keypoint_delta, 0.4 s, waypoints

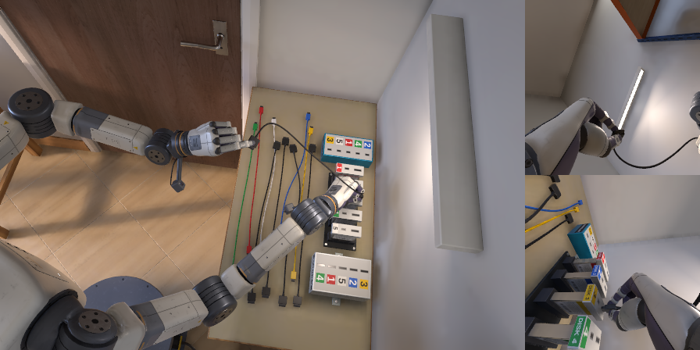R 314 1071 405, 74 67 -3, 23 -22 95, 0, tips 7 43 123, 16 58 127, 6 45 63, -10 43 56, -22 42 51. L -1 831 448, 97 13 21, -21 88 42, 0, tips 17 -38 124, 17 -56 126, 7 -45 63, -10 -43 56, -22 -41 51. Base. Camera 2000, 4 91 40, 100 -4 0

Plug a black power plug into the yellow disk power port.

R502502499499500499499500499t509515495i504477491r500500500l501500500 L501500500t504478491i503523489m500500500r500500500l500500500 B500500500
